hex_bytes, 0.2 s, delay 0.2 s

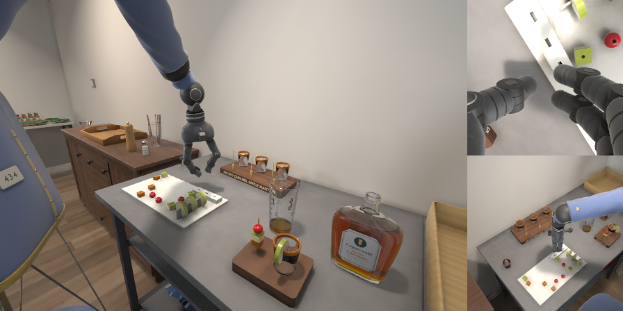R -109 292 717, 8 99 6, -95 9 -29, 15, tips 0 -20 177, 15 18 178, -15 18 178. Base. Camera 401, 0 32 95, 100 -1 0

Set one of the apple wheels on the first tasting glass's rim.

9649657D18267E862BE60800800800800800800800800800800800800
